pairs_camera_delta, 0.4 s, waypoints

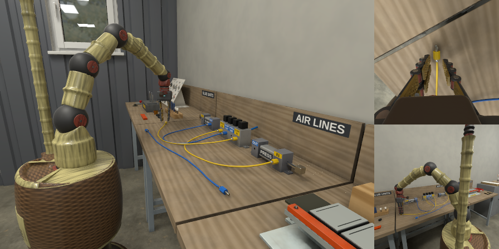R -147 -44 1428, -1 97 25, 100 3 -8, 29. Base. Camera 365, 0 -97 -25

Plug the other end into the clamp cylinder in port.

position x=+0 y=+25 z=+5 rotation rx=+0.1 ry=+0.1 rz=-0.4 grip=-2 | base forward=+0 left=+0 turn_left=+0.0
